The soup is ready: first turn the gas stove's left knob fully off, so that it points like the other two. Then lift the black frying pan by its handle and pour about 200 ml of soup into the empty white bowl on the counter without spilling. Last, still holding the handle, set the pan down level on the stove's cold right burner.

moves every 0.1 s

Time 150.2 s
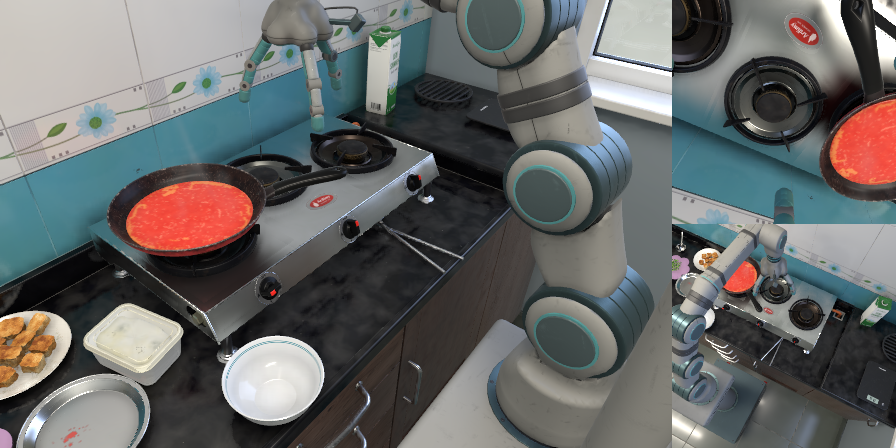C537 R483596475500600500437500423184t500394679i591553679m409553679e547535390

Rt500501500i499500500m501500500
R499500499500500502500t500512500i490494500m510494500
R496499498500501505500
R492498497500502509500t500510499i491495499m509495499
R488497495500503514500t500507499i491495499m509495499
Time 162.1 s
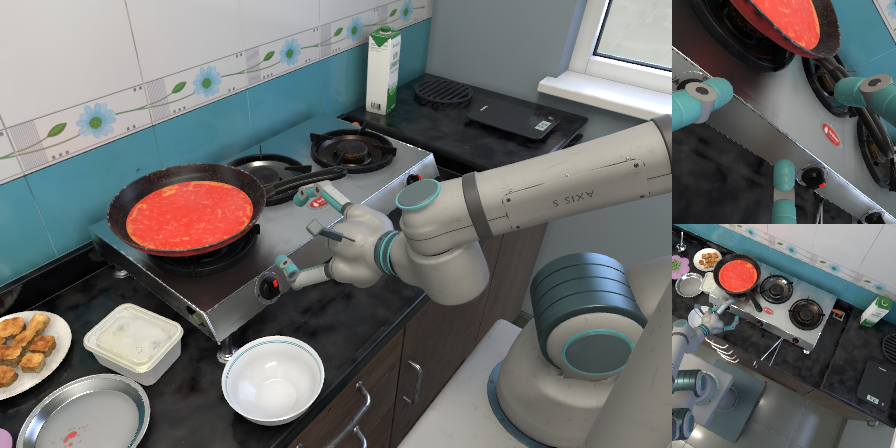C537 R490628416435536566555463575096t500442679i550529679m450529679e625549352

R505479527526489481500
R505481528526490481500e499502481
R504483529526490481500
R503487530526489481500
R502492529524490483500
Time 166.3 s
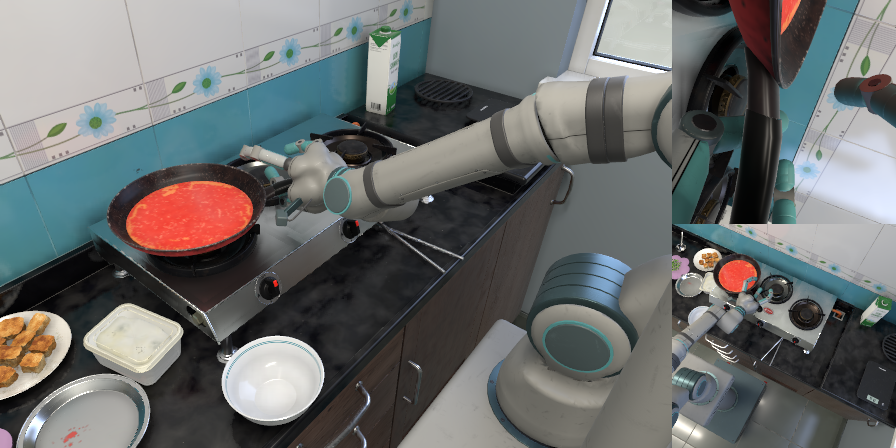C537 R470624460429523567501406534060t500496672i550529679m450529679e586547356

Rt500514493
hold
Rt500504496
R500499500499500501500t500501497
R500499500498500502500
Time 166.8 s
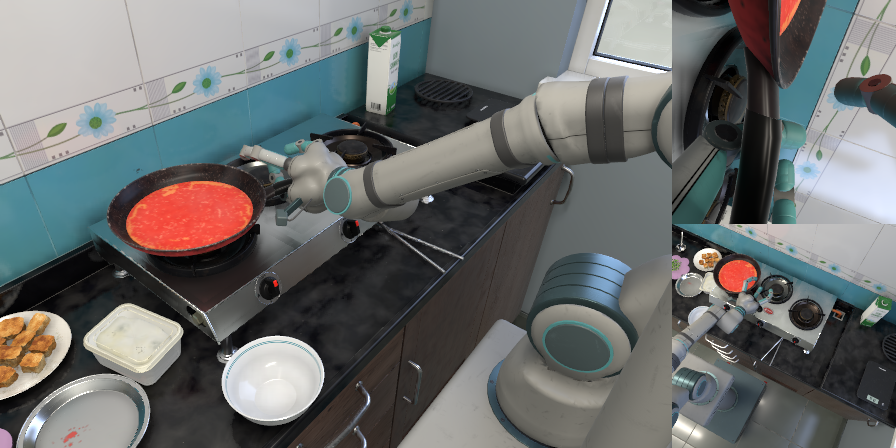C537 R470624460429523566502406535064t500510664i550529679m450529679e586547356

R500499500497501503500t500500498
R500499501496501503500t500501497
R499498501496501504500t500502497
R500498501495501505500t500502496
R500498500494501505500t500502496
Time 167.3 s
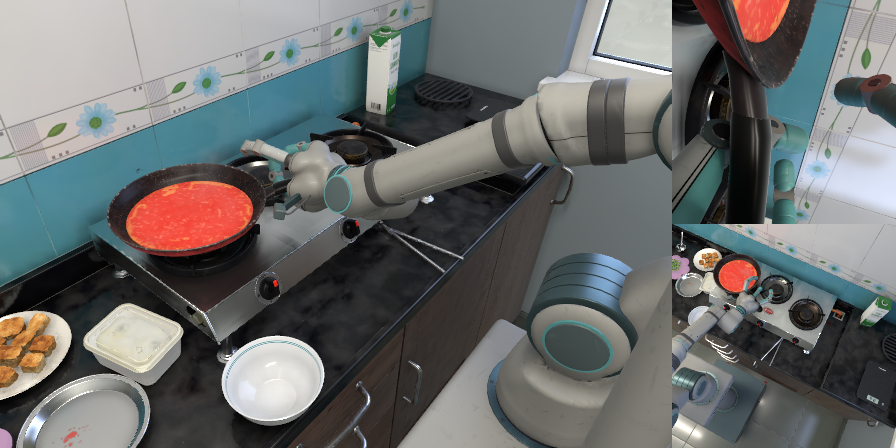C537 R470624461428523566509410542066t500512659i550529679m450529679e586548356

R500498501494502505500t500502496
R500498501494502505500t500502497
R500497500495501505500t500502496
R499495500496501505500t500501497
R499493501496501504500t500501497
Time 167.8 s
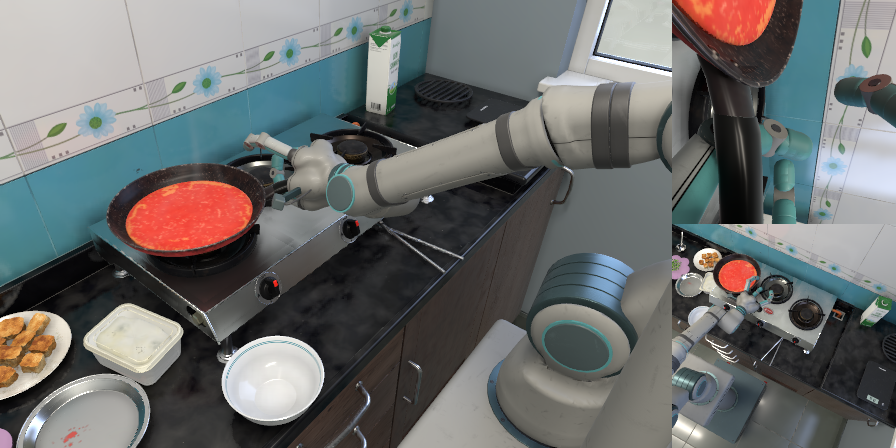C537 R470623461428523565518416550067t500514653i550529679m450529679e587549355

R499491501497501502500t500501496
R499490501498501502500t500502497
R499489500t500504495
R500487500497501502500t500506492
R500487500t500508491
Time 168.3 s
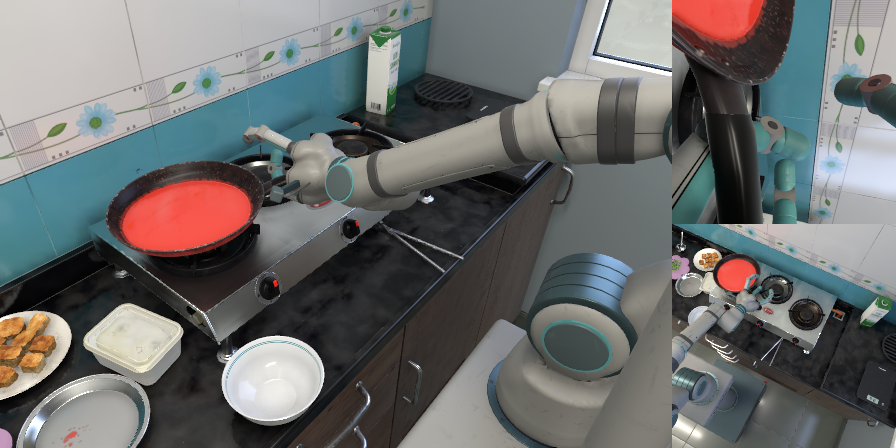C537 R469620461428524566519416551066t500512651i550529679m450530679e588548354

R500488501t500509490
R499489500t500511488
R499490499496500505500
R499490498494500507500
R500492498493500508500e506507496
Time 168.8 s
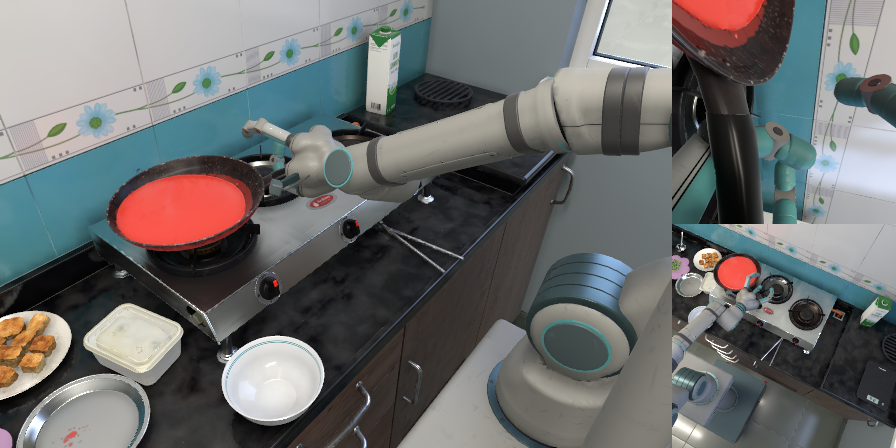C537 R470617461429525566518416551068t500516645i550529679m450530679e589546354

R500493498493500508500e505507496
R500496498493500508500e504506498
Re503506498
R499495498e503505498
R499495498495500506500e503505498
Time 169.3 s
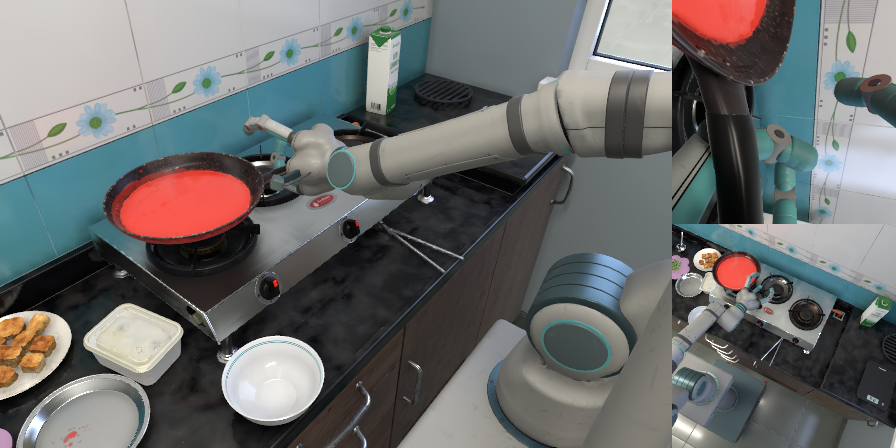C537 R470616461428524565520417553069t500518644i550529679m450530679e589547353

Re503505498
Re503505498
hold
hold
R499496498494500506500
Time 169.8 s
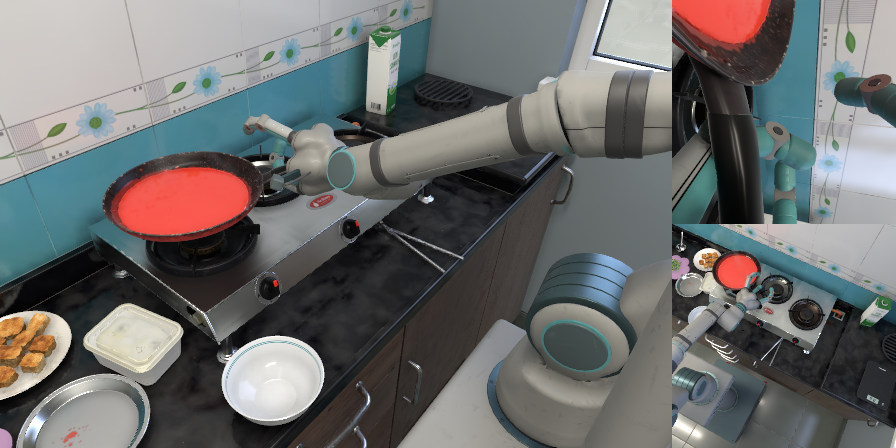C537 R470616461428524565521418553068t500516645i550529679m450530679e589547353

hold
hold
hold
hold
hold
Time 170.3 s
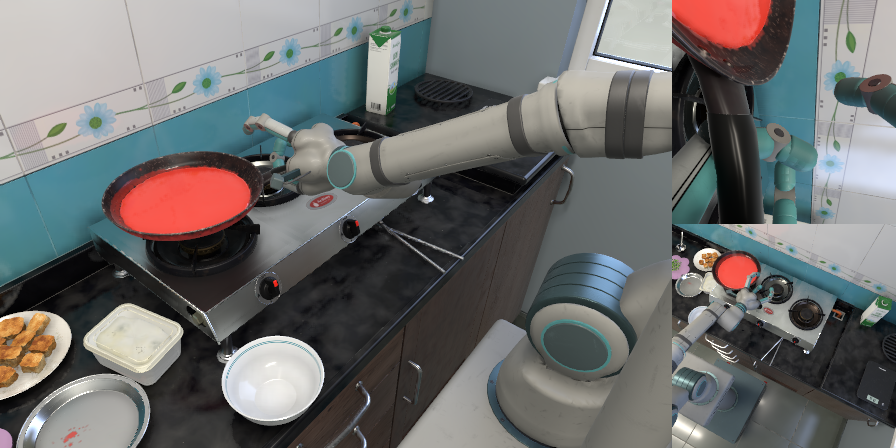C537 R470616461428524565521418554069t500517644i550529679m450530679e589547353

hold
hold
hold
hold
hold
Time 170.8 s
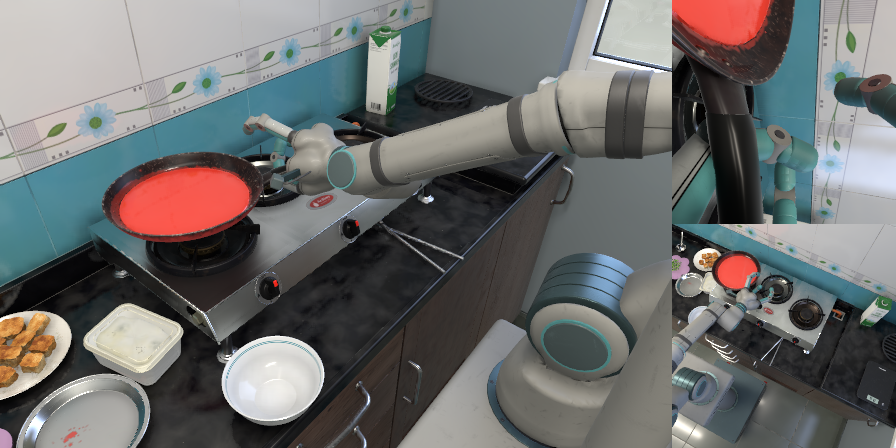C537 R470616461428524565521418554069t500517644i550529679m450530679e589547353

hold
hold
hold
hold
hold
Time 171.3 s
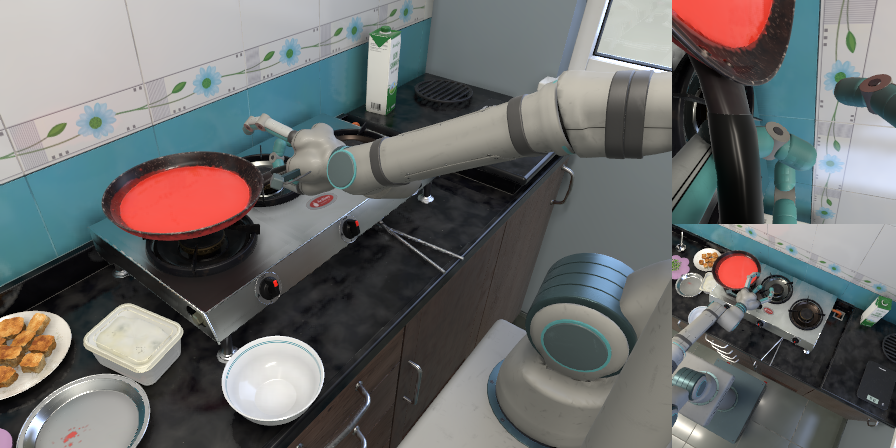C537 R470616461428524565521418554068t500516645i550529679m450530679e589547353

hold
hold
hold
hold
hold
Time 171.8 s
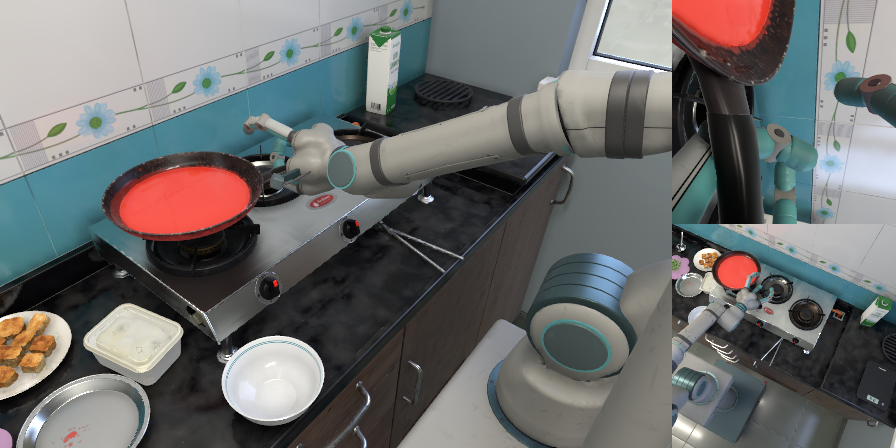C537 R470616461428524565521418554069t500517644i550529679m450530679e589547353

hold
hold
hold
hold
hold
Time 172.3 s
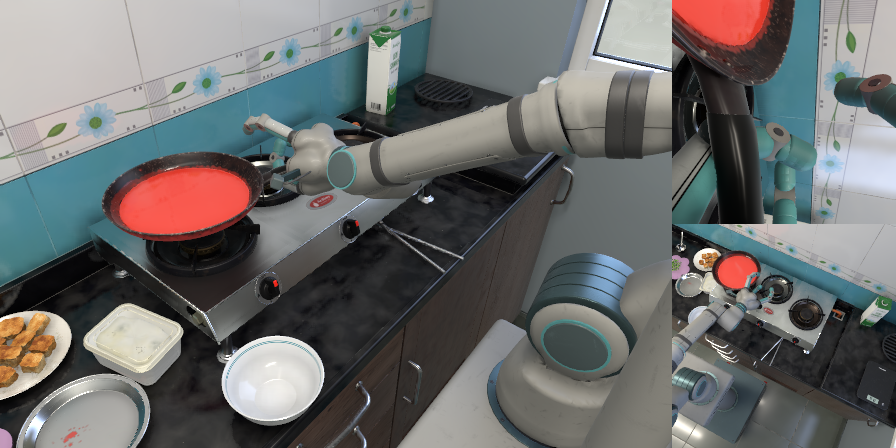C537 R470616461428524565521418554068t500516645i550529679m450530679e589547353

hold
hold
hold
hold
hold
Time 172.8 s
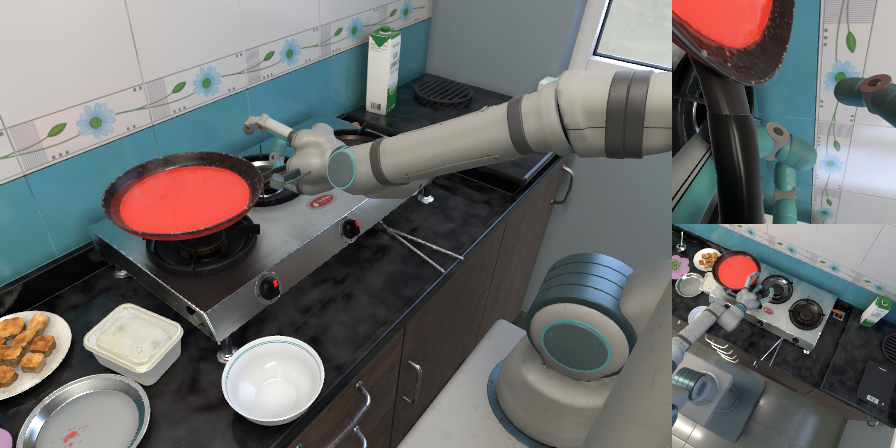C537 R470616461428524565521418554068t500517644i550529679m450530679e589547353

hold
hold
hold
hold
hold
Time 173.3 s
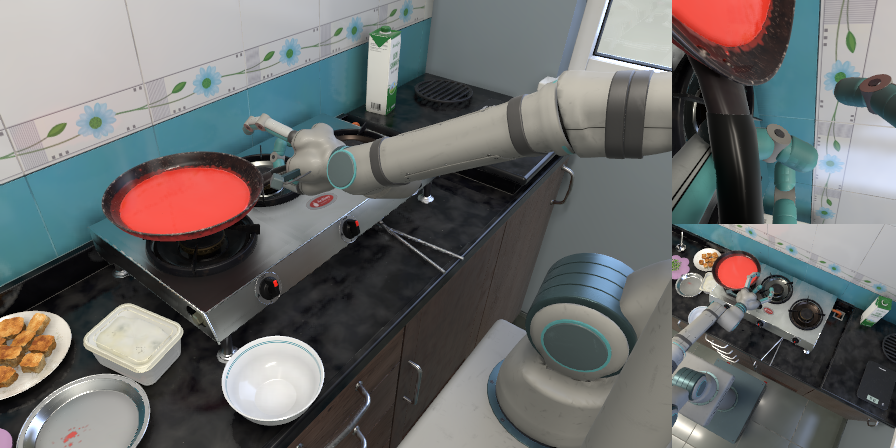C537 R470616461428524565521418554069t500518644i550529679m450530679e589547353

hold
hold
hold
hold
hold
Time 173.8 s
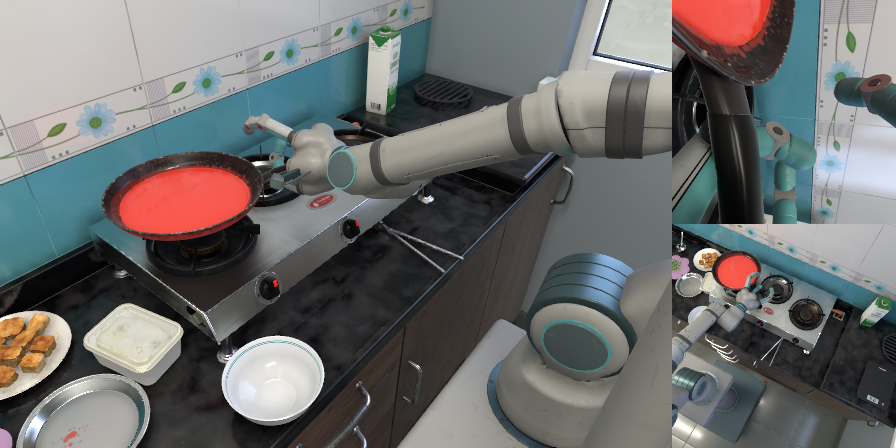C537 R470616461428524565521418554068t500516645i550529679m450530679e589547353

hold
hold
hold
hold
hold
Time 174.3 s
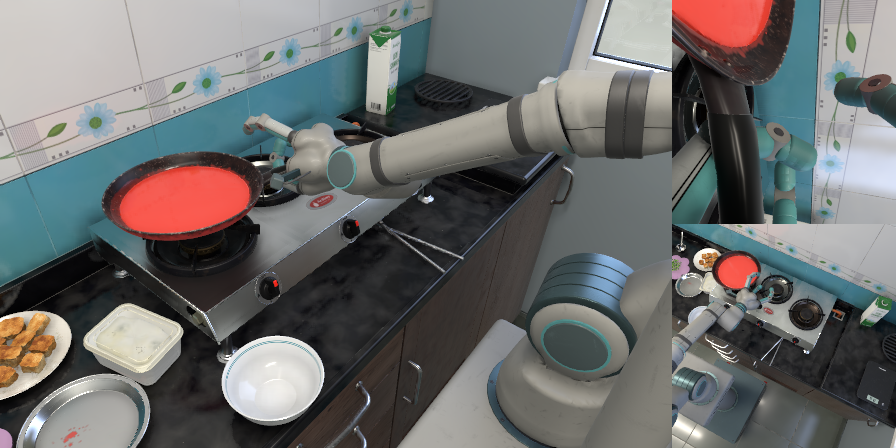C537 R470616461428524565521418554069t500517644i550529679m450530679e589547353

hold
hold
hold
hold
hold
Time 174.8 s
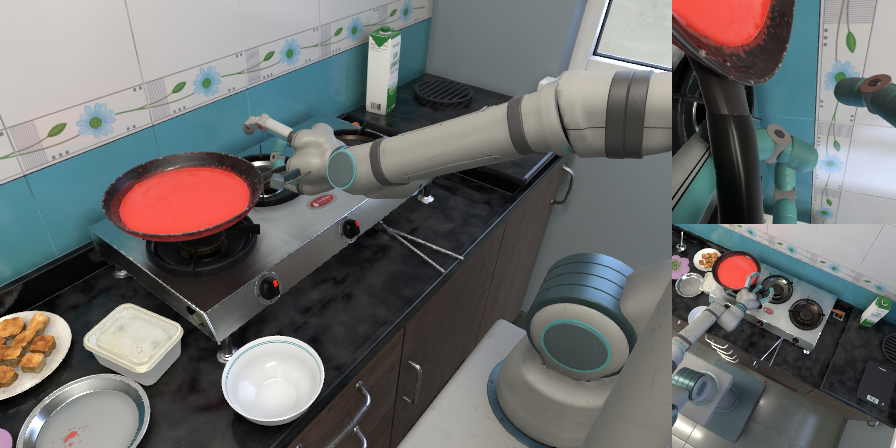C537 R470616461428524565521418554069t500518644i550529679m450530679e589547353

hold
hold
hold
hold
hold
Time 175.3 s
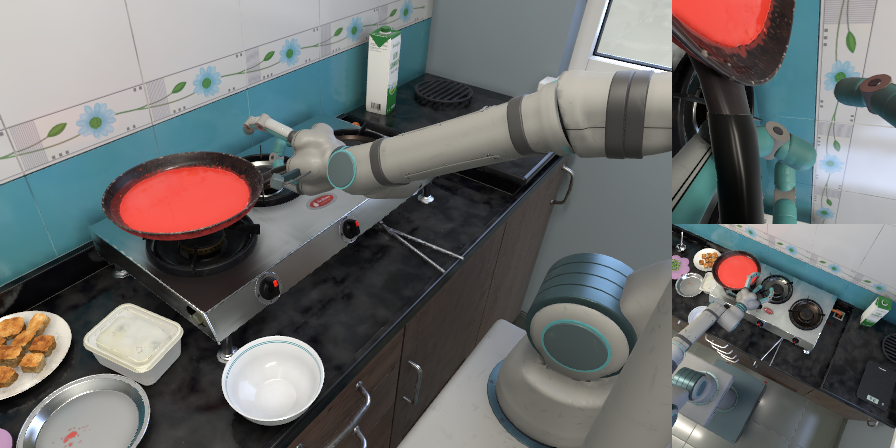C537 R470616461428524565521418554068t500516645i550529679m450530679e589547353

hold
hold
hold
hold
hold
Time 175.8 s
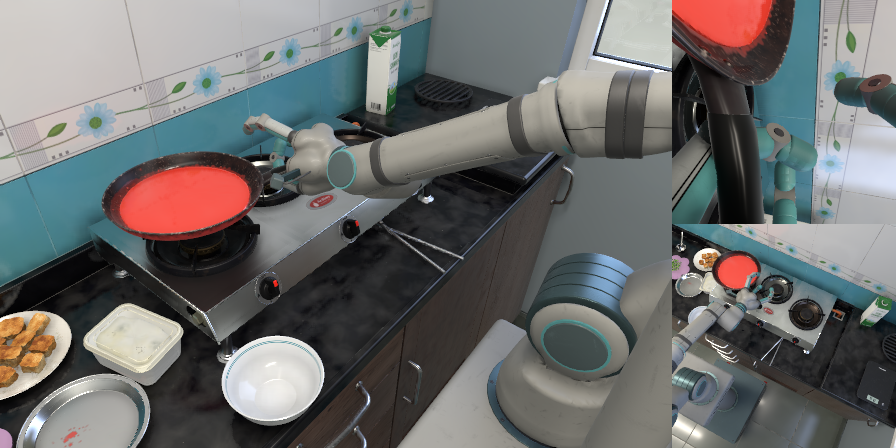C537 R470616461428524565521418554069t500517644i550529679m450530679e589547353

hold
hold
hold
hold
hold
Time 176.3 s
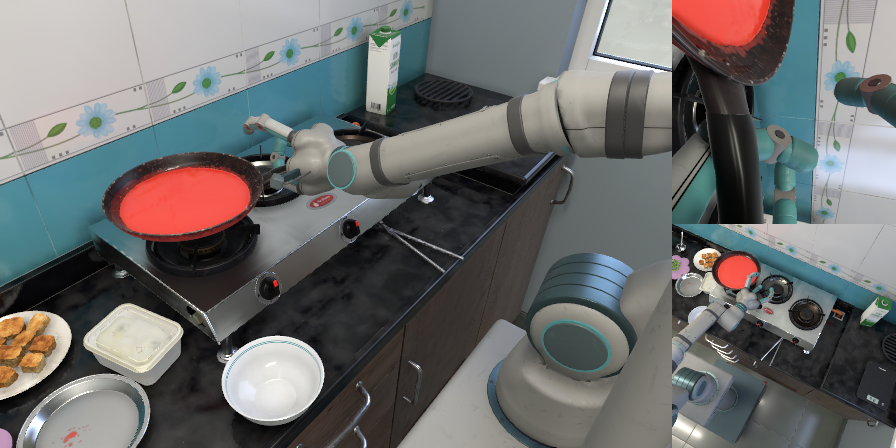C537 R470616461428524565521418554069t500518644i550529679m450530679e589547353

hold
hold
hold
hold
hold
